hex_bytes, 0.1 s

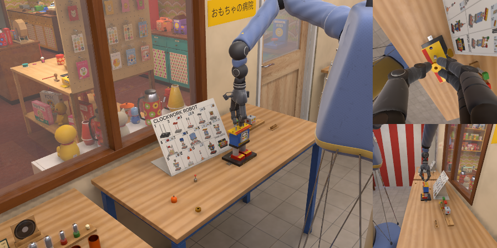R 228 777 1670, 0 100 1, -26 -1 96, 12, tips 0 -19 177, 15 13 178, -15 19 178. Base. Camera 1000, -2 42 91, 100 5 0

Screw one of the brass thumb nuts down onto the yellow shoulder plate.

7FD8048008028017F0FFF800800800800800800800800800800800800
